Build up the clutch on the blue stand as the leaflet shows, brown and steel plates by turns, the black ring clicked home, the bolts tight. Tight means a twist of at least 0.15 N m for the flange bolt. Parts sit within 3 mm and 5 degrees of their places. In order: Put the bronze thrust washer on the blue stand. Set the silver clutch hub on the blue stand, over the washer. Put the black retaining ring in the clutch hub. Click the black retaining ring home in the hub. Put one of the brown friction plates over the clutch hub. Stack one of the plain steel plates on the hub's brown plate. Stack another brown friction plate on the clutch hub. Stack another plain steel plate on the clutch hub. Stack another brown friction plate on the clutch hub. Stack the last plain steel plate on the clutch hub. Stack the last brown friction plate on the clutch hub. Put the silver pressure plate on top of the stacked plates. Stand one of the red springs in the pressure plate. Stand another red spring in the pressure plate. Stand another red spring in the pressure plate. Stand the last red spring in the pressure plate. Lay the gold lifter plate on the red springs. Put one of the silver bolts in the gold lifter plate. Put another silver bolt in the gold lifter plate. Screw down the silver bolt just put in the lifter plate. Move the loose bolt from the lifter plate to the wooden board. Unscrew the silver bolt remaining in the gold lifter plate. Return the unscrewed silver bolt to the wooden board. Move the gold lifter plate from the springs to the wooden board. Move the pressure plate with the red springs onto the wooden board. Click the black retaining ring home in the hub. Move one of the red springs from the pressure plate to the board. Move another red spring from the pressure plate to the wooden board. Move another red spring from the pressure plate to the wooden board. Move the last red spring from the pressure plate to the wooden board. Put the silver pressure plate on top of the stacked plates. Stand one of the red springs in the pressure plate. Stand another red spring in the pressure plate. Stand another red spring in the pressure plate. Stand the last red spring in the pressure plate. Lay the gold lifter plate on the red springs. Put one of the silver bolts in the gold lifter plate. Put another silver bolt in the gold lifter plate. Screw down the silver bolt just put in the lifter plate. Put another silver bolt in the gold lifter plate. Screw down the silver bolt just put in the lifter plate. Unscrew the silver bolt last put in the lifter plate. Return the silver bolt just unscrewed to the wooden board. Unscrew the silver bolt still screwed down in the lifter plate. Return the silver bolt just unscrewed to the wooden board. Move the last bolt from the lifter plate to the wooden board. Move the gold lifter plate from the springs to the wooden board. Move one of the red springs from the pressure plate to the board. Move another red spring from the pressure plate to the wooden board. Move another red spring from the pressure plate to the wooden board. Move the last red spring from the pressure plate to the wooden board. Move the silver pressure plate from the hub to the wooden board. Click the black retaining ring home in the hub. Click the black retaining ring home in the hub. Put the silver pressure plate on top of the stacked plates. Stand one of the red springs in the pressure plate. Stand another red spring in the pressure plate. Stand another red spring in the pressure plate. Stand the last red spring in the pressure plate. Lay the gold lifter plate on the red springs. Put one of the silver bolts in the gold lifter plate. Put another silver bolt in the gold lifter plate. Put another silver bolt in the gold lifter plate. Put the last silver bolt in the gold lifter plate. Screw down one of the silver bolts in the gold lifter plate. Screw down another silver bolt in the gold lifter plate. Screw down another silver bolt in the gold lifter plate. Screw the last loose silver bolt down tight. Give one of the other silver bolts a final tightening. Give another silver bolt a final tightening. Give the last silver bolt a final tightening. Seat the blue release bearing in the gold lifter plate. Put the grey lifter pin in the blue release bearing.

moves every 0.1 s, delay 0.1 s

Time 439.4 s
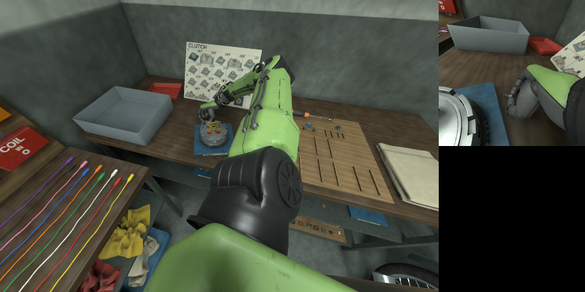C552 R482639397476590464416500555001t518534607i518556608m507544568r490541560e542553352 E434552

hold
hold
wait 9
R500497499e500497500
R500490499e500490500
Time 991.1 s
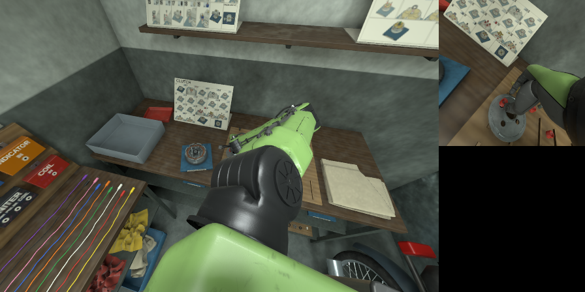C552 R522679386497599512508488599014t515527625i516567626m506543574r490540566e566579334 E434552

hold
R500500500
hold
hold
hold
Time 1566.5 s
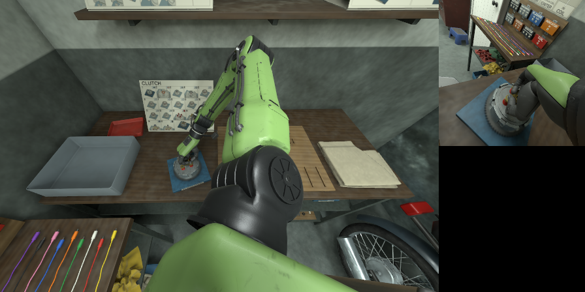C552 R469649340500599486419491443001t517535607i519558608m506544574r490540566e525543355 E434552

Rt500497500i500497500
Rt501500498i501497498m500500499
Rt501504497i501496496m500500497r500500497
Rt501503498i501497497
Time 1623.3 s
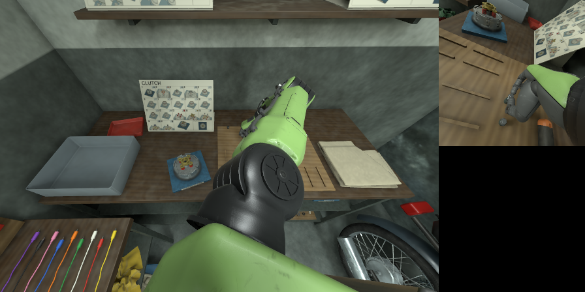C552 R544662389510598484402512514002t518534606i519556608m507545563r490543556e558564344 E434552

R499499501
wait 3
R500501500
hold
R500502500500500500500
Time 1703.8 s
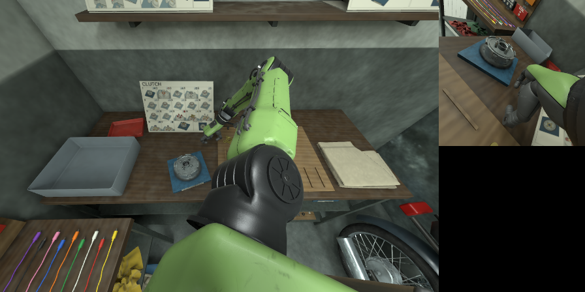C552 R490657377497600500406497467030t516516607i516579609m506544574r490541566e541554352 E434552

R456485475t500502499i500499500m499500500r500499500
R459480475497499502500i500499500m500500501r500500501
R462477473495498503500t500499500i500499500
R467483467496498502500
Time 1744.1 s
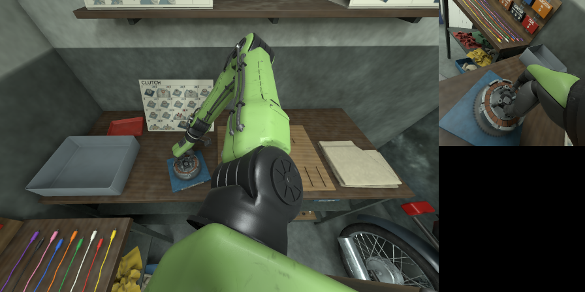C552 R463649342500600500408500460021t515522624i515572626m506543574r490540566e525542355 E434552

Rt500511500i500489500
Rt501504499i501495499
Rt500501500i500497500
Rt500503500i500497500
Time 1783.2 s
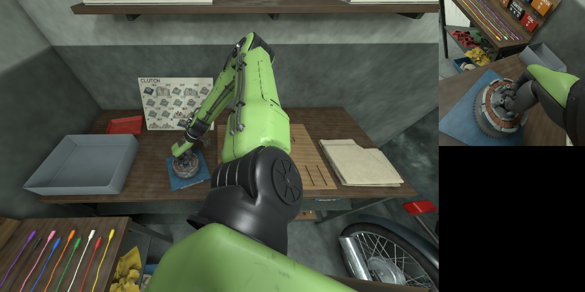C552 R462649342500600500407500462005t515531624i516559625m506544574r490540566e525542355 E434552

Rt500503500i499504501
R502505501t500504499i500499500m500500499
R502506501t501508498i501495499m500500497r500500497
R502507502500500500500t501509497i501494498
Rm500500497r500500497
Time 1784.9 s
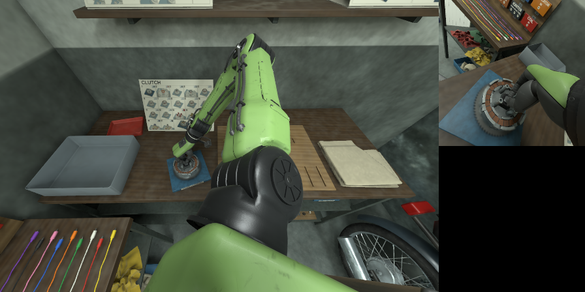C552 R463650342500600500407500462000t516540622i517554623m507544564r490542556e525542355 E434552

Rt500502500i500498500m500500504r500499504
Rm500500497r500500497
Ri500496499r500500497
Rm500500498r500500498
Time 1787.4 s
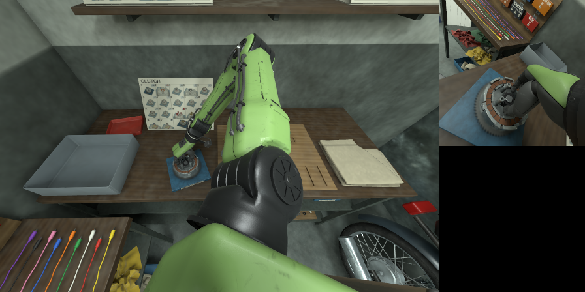C552 R463650342500600500408500462023t515520624i515574625m506544574r490540566e526542355 E434552

R500503499
hold
hold
R500500500
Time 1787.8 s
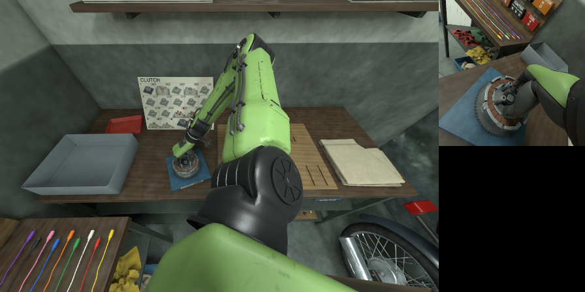C552 R463650342500600500408500462023t515520624i515574625m506544574r490540566e526542355 E434552

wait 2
Rt500502500i500499500
Rt500506500i500491500
Ri500490500
Rt500505500i500495500
Rt500504500i500501500
Rt500505499i501493499m500500499r500500499
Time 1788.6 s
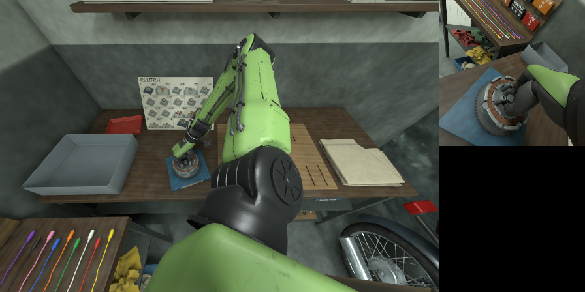C552 R463650342500600500408500462015t515526625i515569626m506544574r490540566e526542355 E434552

Rt501513496i502485496m500500497r500500497
Rt502520494i504477493
Rt502519494m500500497r500500497
Rt502520494i503478493m500500497r500500497
Rm500500497
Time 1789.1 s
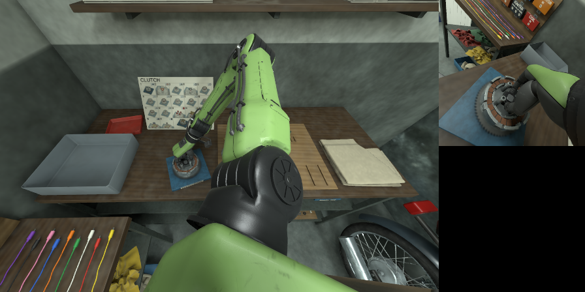C552 R463650342500600500408500462012t515528624i516567625m507544571r490540563e526542355 E434552

Rm500500497r500500497
Rm500500497r500500497
hold
Rm500500497r500501497
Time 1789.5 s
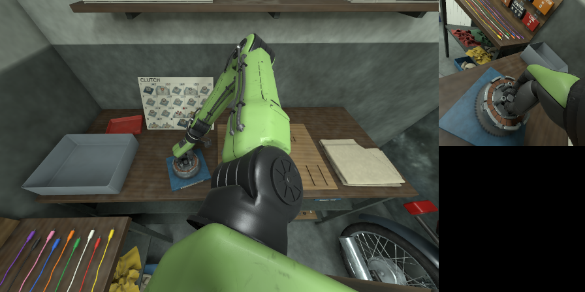C552 R463650342500600500408500462012t515528624i515567625m507544568r490540560e526542355 E434552

hold
R500499500m500500497
R500498500m500501498r500501499
R500497500
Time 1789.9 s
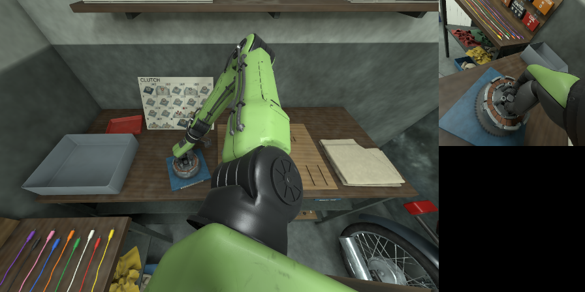C552 R463650342500600500408500462012t515528624i515567625m507544564r490541557e526542355 E434552

hold
hold
hold
hold
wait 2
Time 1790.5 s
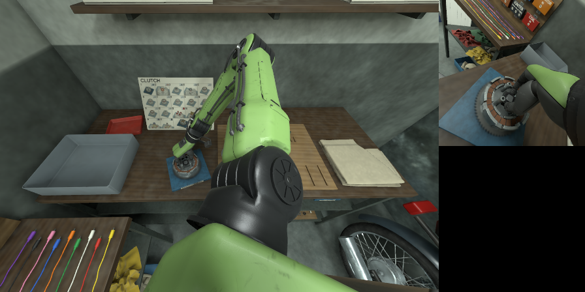C552 R463650342500600500408500462013t515528624i515567625m507545563r490542556e526542355 E434552

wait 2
Rt501510497i502489497
Rt500499500i500501500
Rt500498500i500502500
Rt500497500i500504500
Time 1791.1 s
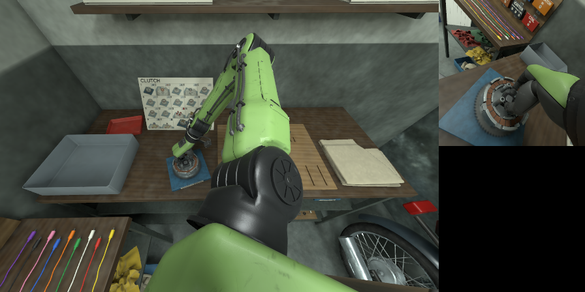C552 R463650342500600500408500462014t515527624i515567625m507545563r490542556e525542355 E434552

Rt500497500i500504500
Rt500495500i500505500m500499503r500499502
Ri500503500m500500506r500499505
Rm500500506r500498507
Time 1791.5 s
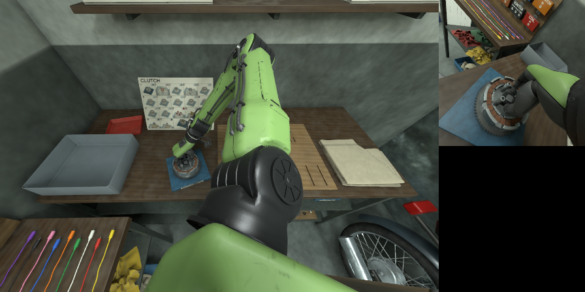C552 R463650342500600500408500462020t515523624i515573625m507544565r490542557e526542355 E434552

Rm500500506
Rm500499505r500500505
Rm499499504r500500503
hold
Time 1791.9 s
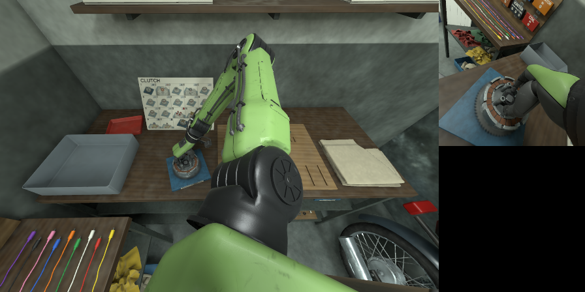C552 R463650342500600500408500462022t515521624i515573625m507543572r490540564e526542355 E434552

hold
R500498500
R500491500m500500501e500491500
R500482500e500483500
R500476499e500478500
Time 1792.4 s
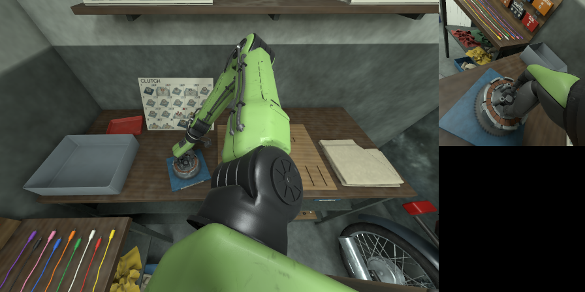C552 R463650342500600500408500462022t515521624i515573625m506543574r490540566e526542355 E434552

R500476499e500477500
R501480499e500480500
R501487500e500487500
hold
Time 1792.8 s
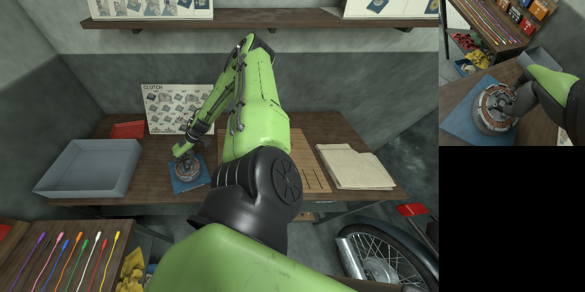C552 R463650342500600500408500462022t515521624i515573625m506543574r490540566e526542355 E434552

hold
R499501500
hold
hold
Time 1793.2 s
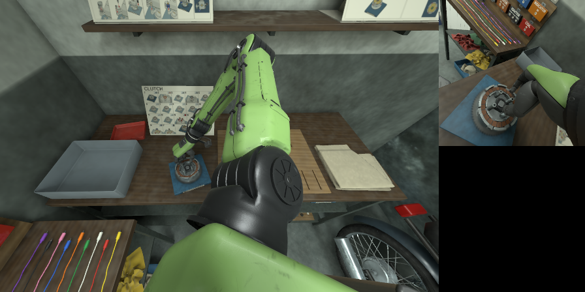C552 R463650342500600500408500462022t515521624i515573625m506543574r490540566e526542355 E434552

B497500502
B488500509
B475500518
B462499527
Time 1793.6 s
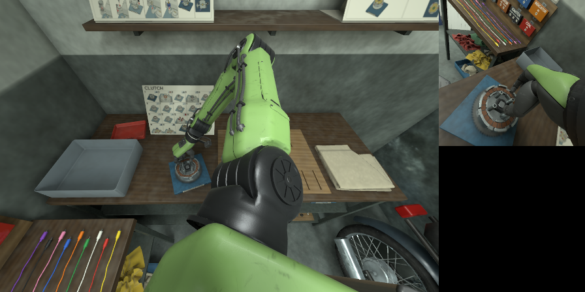C552 R463650342500600500408500462022t515521624i515573625m506543574r490540566e527542354 E434552

B451499534
B443498539
R501499499 B439498542
B440498542
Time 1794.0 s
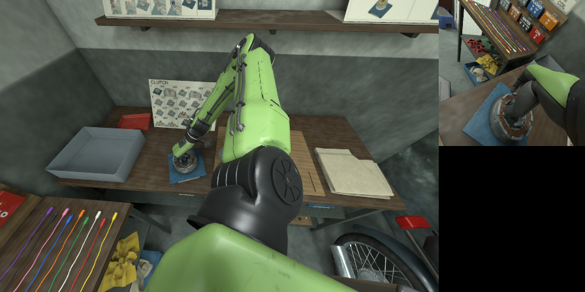C552 R463650342500600500408500462022t515521624i515573625m506543574r490540566e526542355 E434552

B444498539
B451498535
B462499527
B475499516
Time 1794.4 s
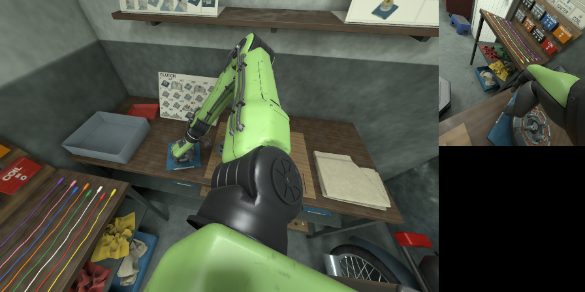C552 R462650342500600500408500462022t515521624i515573625m506543574r490540566e525542355 E434552

B489500507
hold
hold
hold
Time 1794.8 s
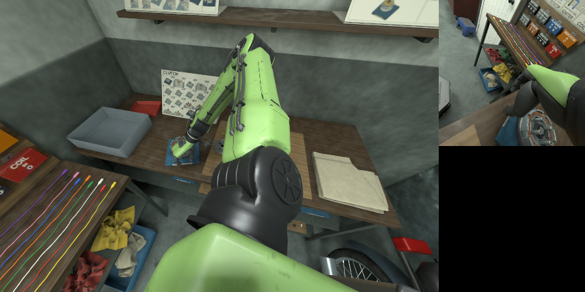C552 R462650342500600500408500462022t515521624i515573625m506543574r490540566e525542355 E434552

hold
R502499499
R501500500
hold
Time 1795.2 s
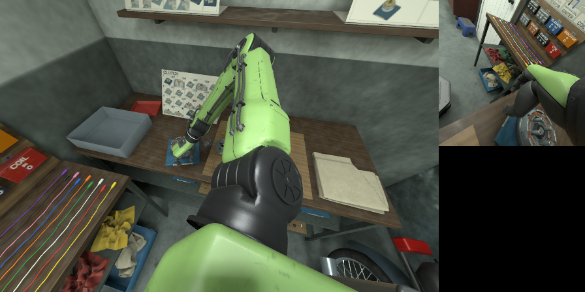C552 R463650342500600500408500462022t515521624i515573625m506543574r490540566e525542355 E434552

hold
hold
hold
Rt500497501i500503501
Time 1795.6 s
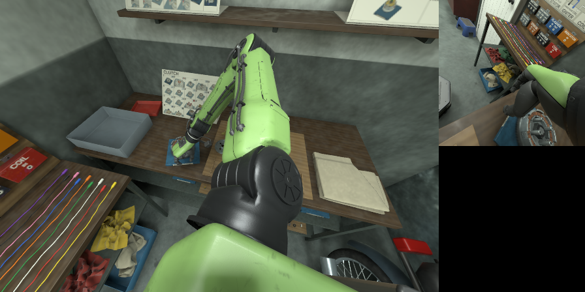C552 R463650342500600500408500462022t515521624i515573625m506543574r490540566e526542355 E434552

Rt499488502i499514502
Rt500476501i500522501
Rt500472498i500527497
Rt500478497
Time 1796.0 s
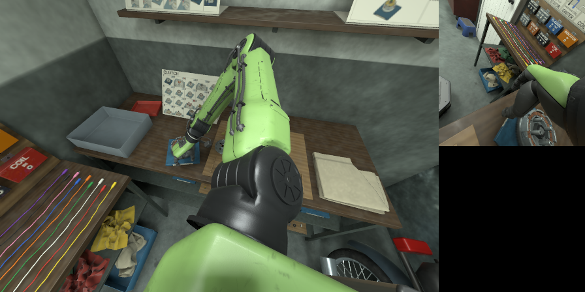C552 R463650342500600500408500462040t515510626i514587627m506543574r490540566e526542355 E434552

hold
hold
hold
hold
R506505510500502500500t500504501i500491501
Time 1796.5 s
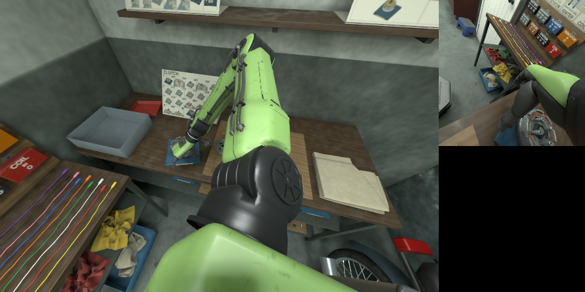C552 R463650342500600500408500462072t515488623i515605624m506543574r490540566e526542355 E434552

R512510521500503500500t500512502i500483499
R520514530499505500500t500513501i500484496
R525515537499507500500t500512498i500486487
R529514540499507500500t500510493i501488484
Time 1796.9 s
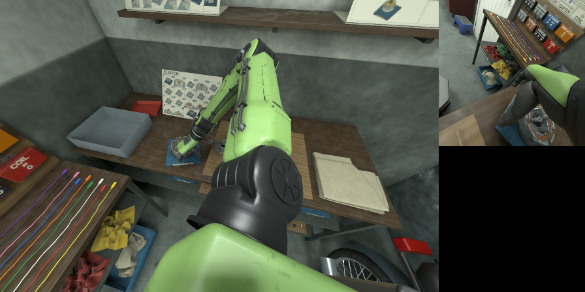C552 R468654350500600499406500466053t515498625i515589623m506543574r490540566e530546355 E434552

R532512540500507500500t500511487i500496493
R534510539500508500500t501511485i501497495
R536508538500508499500t500505491
R539506537500508499500t500502497i500501500
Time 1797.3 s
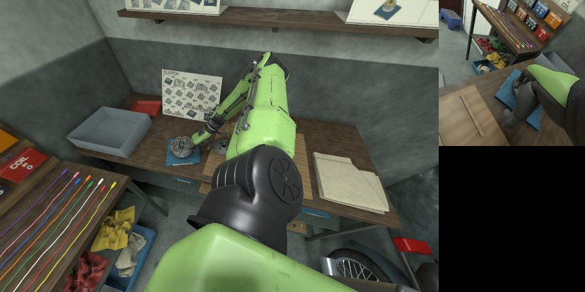C552 R481659367499600498403499477034t516512613i515579611m506543574r490540566e539552353 E434552

R540505534500509499500t500502500i500498500m500500499
R540507526500509499500t500502498i500499499m500501500
R538509519501508500500t500502499i500498499
R530509511502507500500t500504499i500497499m500500498r500501498
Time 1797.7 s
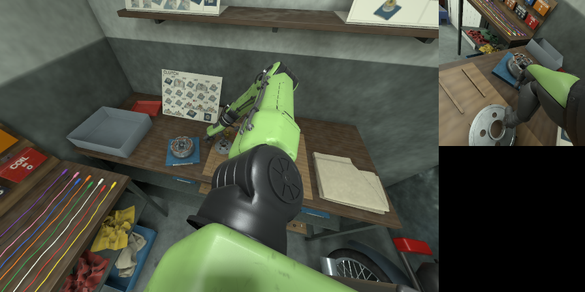C552 R499662381500600497401500489030t516516609i516577609m506543574r490540566e546558350 E434552

R522509505501505500500t500500499i500501500m501500500r500500501
R513507502501503499500i500501499m500500501r500500501
R507504501501502499500
R503502501
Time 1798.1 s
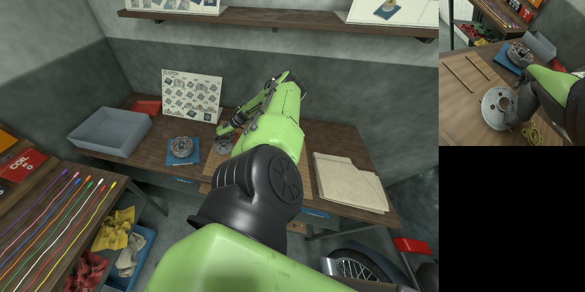C552 R509665385500600499400500497028t515517607i516577608m506544574r490540566e552562347 E434552

hold
hold
hold
R499502500
R499507500e500508500
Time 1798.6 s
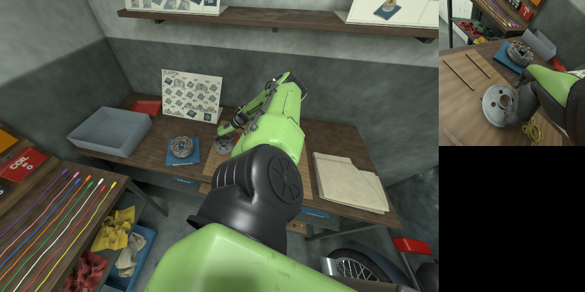C552 R510666385500600500400500498029t515516607i516577607m506544575r490540566e552562347 E434552

R500512500e501512500
R500512500e501512499
hold
hold
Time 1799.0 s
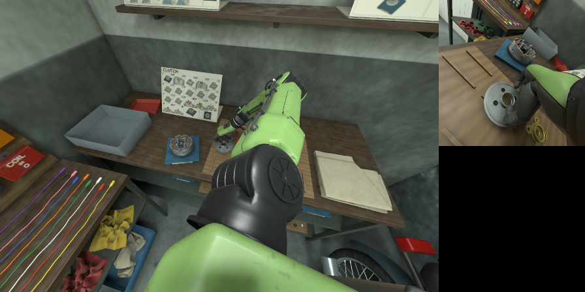C552 R510666385500600500400500498029t515516607i516577607m506544575r490540566e552562347 E434552

hold
hold
hold
hold
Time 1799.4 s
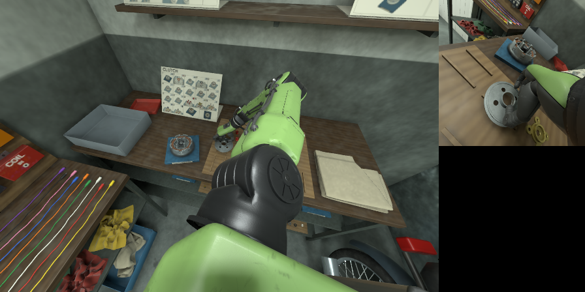C552 R510666385500600500400500498029t515516607i516577607m506544575r490540566e552562347 E434552

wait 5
R500501500
R500502500
R500502500
R500503499
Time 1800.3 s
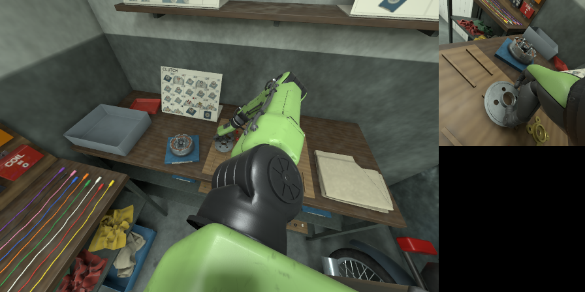C552 R510666385500600500400500498029t515516607i516577607m506544575r490540566e552562347 E434552

R500503500
R500504500
R500504500
R500504500
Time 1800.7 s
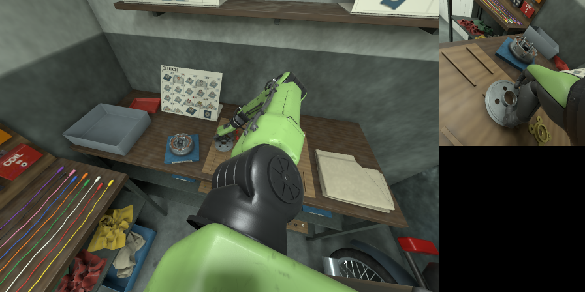C552 R510666385500600500400500498029t515516607i516577607m506544575r490540566e552562347 E434552

R500504500
R500505500
R499505499
R499504499
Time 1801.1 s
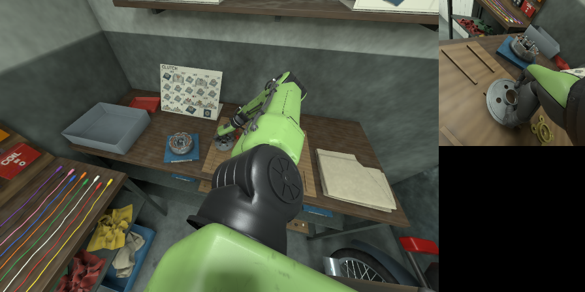C552 R510666385500600500400500498029t515516607i516577607m506544575r490540566e552562347 E434552

R500503500
R500502500
R500502500
hold
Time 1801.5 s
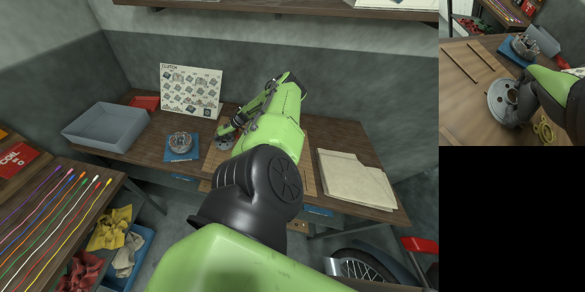C552 R510666385500600500400500498029t515516607i516577607m506544575r490540566e552562347 E434552

hold
hold
Rt501506499i500495500
hold
hold
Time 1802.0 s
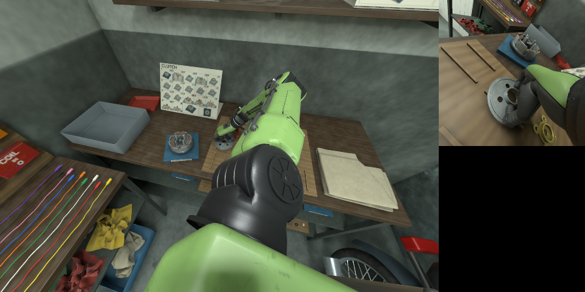C552 R510666385500600500400500498025t516519607i516575607m506544575r490540566e552562347 E434552

Rt501501500i501495500
Rt500497500
Rt500499500i500499500m500500499
Rt500503499i500498499m500500497r500500498
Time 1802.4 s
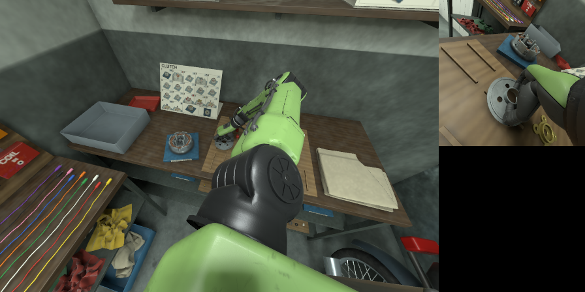C552 R510666385500600500400500498023t517519606i517571608m506544575r490540566e552562347 E434552

Rt500507498i500497498r500500497
Rt500506499i501496498m500500497
Rt501506499i501493498m500500497r500500497
Rm500500497r500500497
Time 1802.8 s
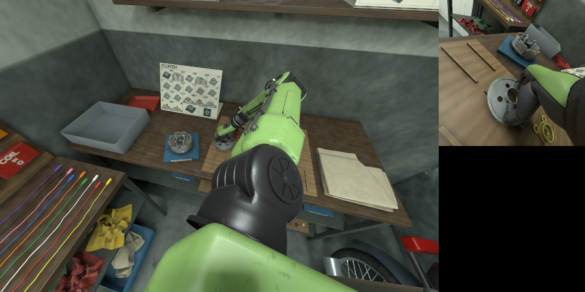C552 R510666385500600500400500498020t516522606i517571607m506544571r490540563e552562347 E434552

Rt501506499m500500497
Rm500500497r500500497
R500499500m500500497
R500494500e501495499
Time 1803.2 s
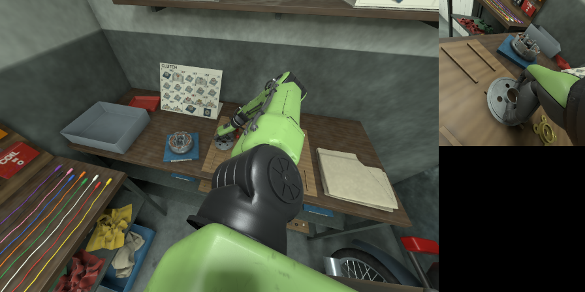C552 R510666385500600500400500498020t517522607i517570607m506544567r490540560e552562347 E434552

R500488499t500506498m501500497r500501497e501489499
R500487499e501488499
R500492499e501493500
Rm500501498r500501499
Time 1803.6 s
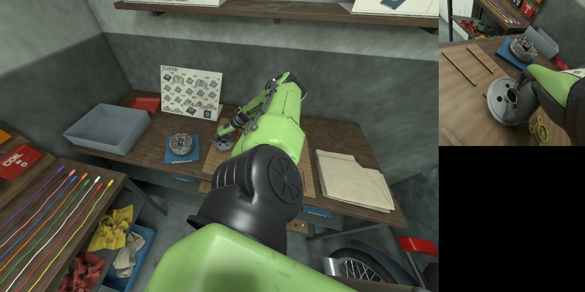C552 R510666385500600500400500498020t517522607i517570607m507544564r490541557e552562347 E434552

hold
hold
hold
hold
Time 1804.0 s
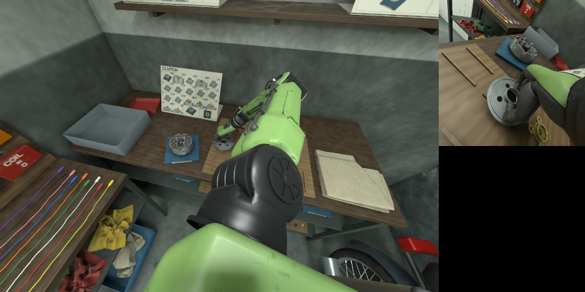C552 R510666385500600500400500498020t517522607i517570607m507545562r490542556e552562347 E434552

hold
hold
R489497499500499500500
R479494498500498500500
R474491497500498500500
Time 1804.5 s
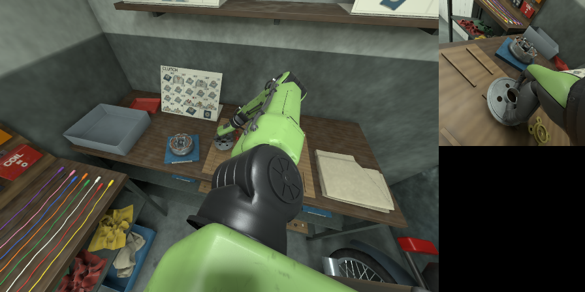C552 R508665385500600500400500498020t517522607i517570608m507545562r490542556e552562347 E434552

R473490497500498500500
R473488497500497500500
R474488498500497501500
R473487498500497501500
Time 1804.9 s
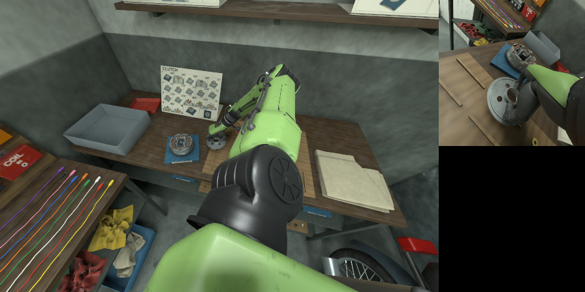C552 R497661384500600500400500494020t517522607i517570608m507545562r490542556e546557350 E434552

R474487497500497500500
R474487497500498500500
R475486497500498500500
R475485497500497500500
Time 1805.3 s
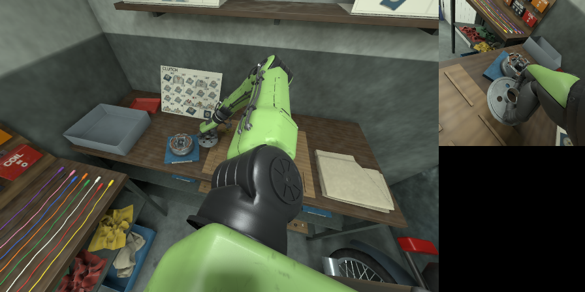C552 R486656383500600500400500490020t517522607i517570608m507545562r490542556e540553352 E434552

R475484498
R476483498500498501500
R477483498500497501500
R477483497
